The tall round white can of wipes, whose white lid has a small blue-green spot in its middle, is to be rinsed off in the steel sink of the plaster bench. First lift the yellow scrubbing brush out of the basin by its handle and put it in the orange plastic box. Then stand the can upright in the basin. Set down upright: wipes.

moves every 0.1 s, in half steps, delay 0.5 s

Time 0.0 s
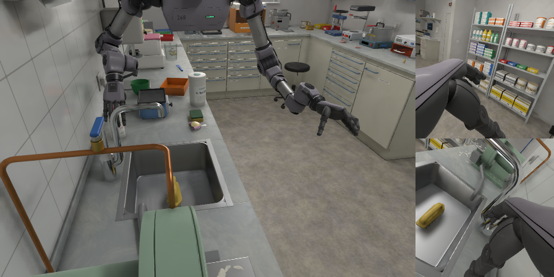C531 R417619493500600500518500402096t515488623i526605624m505606625r484606622l460602603e379571591 L619617461489556418410530532096t515512623i526395624m505394625r484394622l460398603e577592584

hold
B501502497
B502508491
B504517481
B507526471
B510534461
B513541452
B515548444
B517555437
B519560431
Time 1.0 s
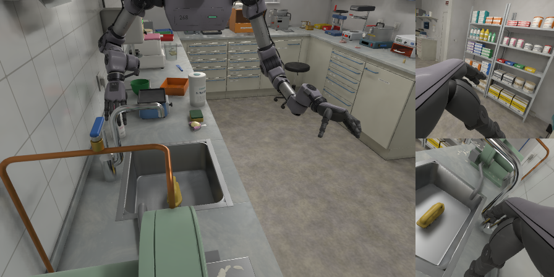C531 R419619496500600500513500401096t515488623i526605624m505606625r484606622l460602603e385571596 L619617454485556418412530537096t515512623i526395624m505394625r484394622l460398603e583592579

B521564425
B523567422
B524570418
B524569419
B524570417
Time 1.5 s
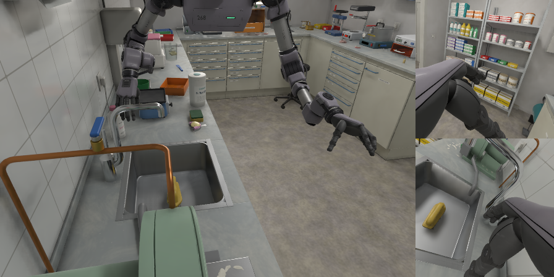C531 R428619505500600500495500400096t515488623i526605624m505606625r484606622l460602603e408571608 L618617429471556422420530552096t515512623i526395624m505394625r484394622l460398603e602592562

B523569418
B522567421
B521565424
B520560430
B518555436
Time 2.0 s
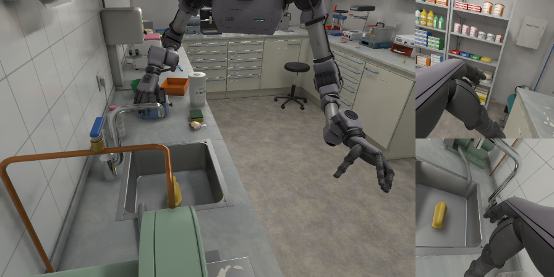C531 R445619517500600500467500406096t515488623i526605624m505606625r484606622l460602603e455571621 L605617390450556434438530572096t515512623i526395624m505394625r484394622l460398603e628592523

B516550442
B513544449
B511536458
B508528468
B505520477
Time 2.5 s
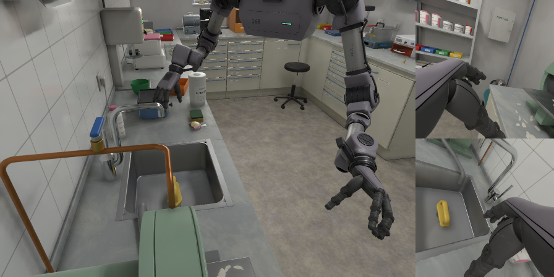C531 R465619524500600500443500418096t515488623i526605624m505606625r484606622l460602603e503571621 L584617358434556450460530586096t515512623i526395624m505394625r484394622l460398603e641592479

B503511487
hold
hold
hold
hold
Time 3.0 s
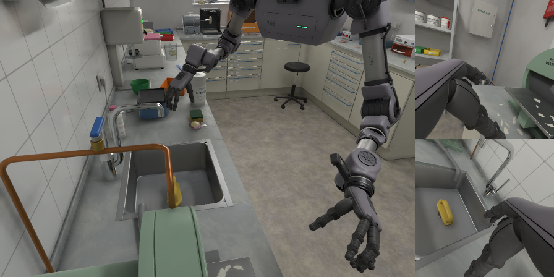C531 R476619525500600500431500428096t515488623i526605624m505606625r484606622l460602603e531571614 L568617342427556461474530592096t515512623i526395624m505394625r484394622l460398603e644592450

hold
hold
R492514492497504497500t500501500i500499500m500499500r500499500l500499501
R482532480496510491500t500504501i500496501m500495500r500495500l501497502
R476552463492516484500t500508501i499493501m500492500r501492500l501494503
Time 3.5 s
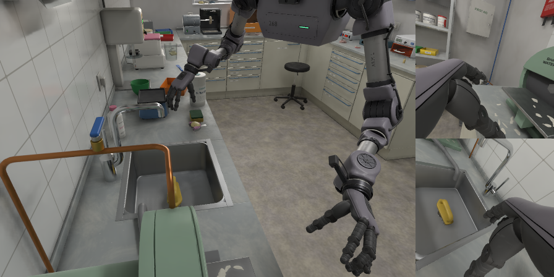C531 R477619525500600500430500429096t515488623i526605624m505606625r484606622l460602603e535571613 L567617342426556462475530592096t515512623i526395624m505394625r484394622l460398603e643592447

R472566447486520479500t500510501i499490501m500490500r501490500l502493504
R473576435484522477500t500507500i499489500m500489500r501490500l502492504
R476582424481526476500t500505500i500496500m500495500r500495500l501496502
R483582418481526476500t500505500i500497500m500496500r500496500l501497501
R487580417479524476500t500508501i500498500
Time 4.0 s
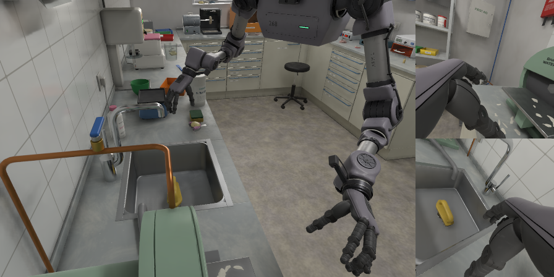C531 R474623522504600498427502432096t515490624i526603625m505603625r484603622l461600604e536575609 L567617342427556462475530592096t515512623i526395624m505394625r484394622l460398603e643592447

R488580416478524479500t500502500i500500499r500499500
R488582414477524481500t500502500i500501500r500499500
R491580418477524481500t500498500i500501500
R491580418475524484500t500499500i500499500
R493568427478520487500
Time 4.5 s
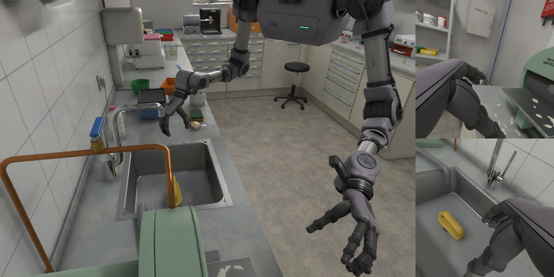C531 R469643503523595480415509448076t515502624i525592626m505592625r485592622l463591608e540593583 L567617341427556462475530592096t515512623i526395624m505394625r484394622l460398603e643592447

R496560437480518489500
R496546452484514494500
R497534466489510497500
R498518484493506498500
R499506496
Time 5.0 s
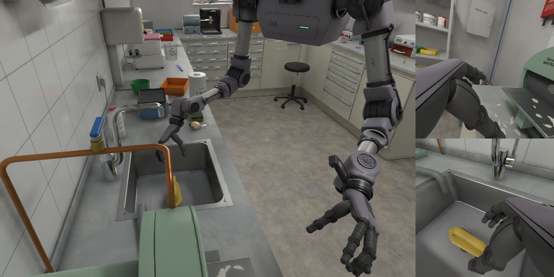C531 R467663481532583455408515463073t515503625i525591625m505591625r485591622l463591608e539598560 L567617341427556462475530592096t515512623i526395624m505394625r484394622l460398603e643592447

hold
hold
R501516496t500501500i500497500m500498500r500498500l501495501
R503532489502502501500t500504500i499494500m500495500r500495500l502492501
R504550482502504501500t500508500i499491500m500492500r501492500
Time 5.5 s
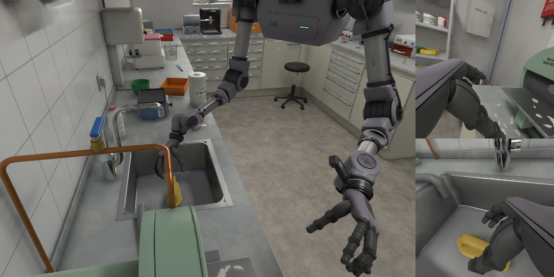C531 R466672470532576443406517470073t515503625i524591625m505591625r485591622l463591608e535599548 L567617341426556462475530592096t515512623i526395624m505394625r484394622l460398603e643592447

R505556480t500510500i499494500m500490500r501490500l501495500
R502550485500502500500t500509500i499495500m500495500r500495500l501495500
R499536490t500503500i500495500m500495500r500495500
R501520496t500503500m500497500
Rt500502500i500498500m500498500
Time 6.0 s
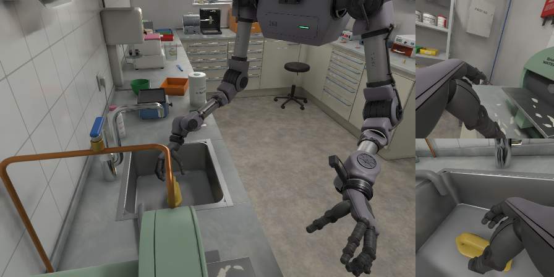C531 R467676469531576443406516471068t515505625i524586625m505588625r486588622l464584609e535599546 L567617341426556462475530592096t515512623i526395624m505394625r484394622l460398603e643592447

Rt500512498i500495499m500496499
Rt500501500i500499500m500499500
Rt500499500m500499500r500498500l500499500
Rt500499501i500498501m500496501r500495500l501495500
Rt500505500i499493500m500493500r501492500l502492500
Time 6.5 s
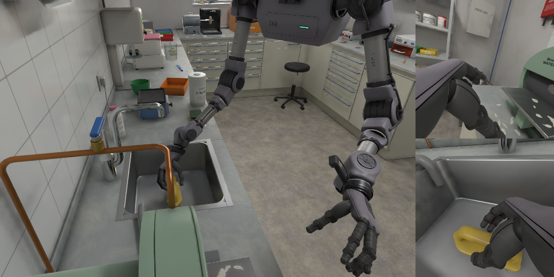C531 R467685466530576443405516472049t515514625i523578625m505579625r486579622l465578609e530597539 L567617341426556462475530592096t515512623i526395624m505394625r484394622l460398603e643592447

Rt500510500i499490500m500490500r501490500l502490500
Rt500511500i499489500m500489500r501489500l502490500
Rm500493500r500495500l501495500
Rt500504499i500497499m500498499r500495500l501495500
Rt501508497i500496498m500500499r500497500
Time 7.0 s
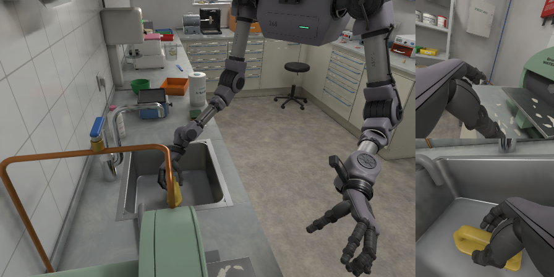C531 R467685466530576443405516472042t515518625i523575625m505575626r487575622l466575609e530597539 L567617341426556462475530592096t515512623i526395624m505394625r484394622l460398603e643592447

R498498501t501511496i500494498m500499499
R490484503t501510497
R481466507500498500500i499491498m500498500r500498500l500498500
R469442514502496499500
R460424521502494501500i499490498m500499500r500498500
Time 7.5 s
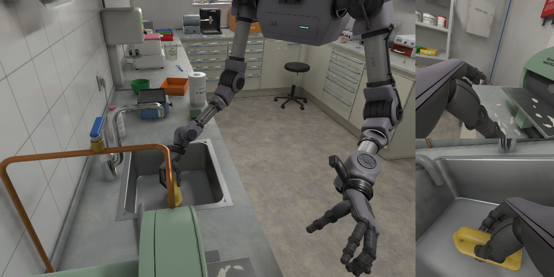C531 R467685466530576443405517472022t515528624i522566625m505565625r488563622l469563609e530597539 L567617341426556462475530592096t515512623i526395624m505394625r484394622l460398603e643592447

R454406522502494501500t502509498m500499499l500499500
R454400522502494499500
R452396523502492499500t502509498m500499500r500499500l500498500
R453394525500492500500t502509498m500499500
R455396524500492500500i499491497r500499500
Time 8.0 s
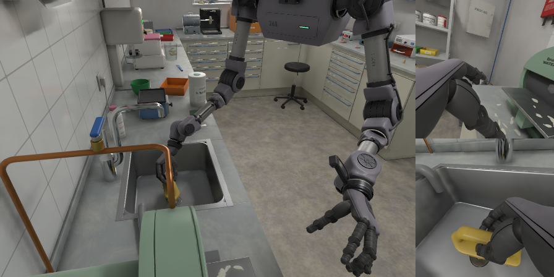C531 R463677468531577444406517470019t514530623i522566625m505563625r488560622l469561609e530598542 L567617341426556462475530592096t515512623i526395624m505394625r484394622l460398603e643592447

R457394524502492499500t501510498m500499500r500499500l500498500
R454396522502492499500
R454394522502492499500
R455396524502492499500
R457398524502494499500
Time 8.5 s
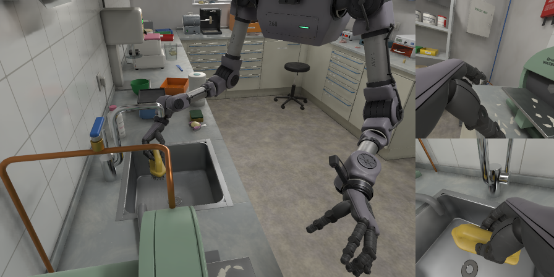C531 R451651475534578447408517465017t515531623i522564626m505561624r488559622l469560610e525597554 L567617341426556462475530592096t515512623i526395624m505394625r484394622l460398603e643592447

R460406521500494500500
R468422519500494500500
R475440515
R480456511502496499500
R489476505t502511497i499491498m500499500r500499500l499499500
